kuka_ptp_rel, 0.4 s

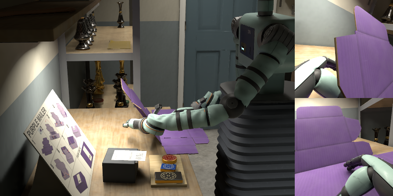R joints -7 7 -40 102 -35 -43 125, 383 -17 817, 49 63 -61, 82 -56 8, 81, tips 10 -12 102, 18 89 104, 3 90 105. L joints 36 22 -19 52 119 -60 2, 561 114 868, -20 -86 -47, -97 22 0, 81, tips 10 5 104, 18 -89 104, 4 -89 105. Torso joints 319. Base. Camera 615 1579 1452, -6 -95 -30, -100 6 0

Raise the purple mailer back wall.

R: PTP_REL {A1 -1.31, A2 -0.52, A3 1.33, A4 -1.91, A5 -7.97, A6 7.05, A7 5.54}
R: GRIP(73.9)
R: SET_thumb({thumb_x 1.4, thumb_y 0.0, thumb_z 0.5})
L: PTP_REL {A1 -7.45, A2 1.88, A3 -2.03, A4 12.22, A5 -2.38, A6 0.09, A7 3.51}
L: SET_thumb({thumb_x 2.7, thumb_y 2.3, thumb_z -0.8})
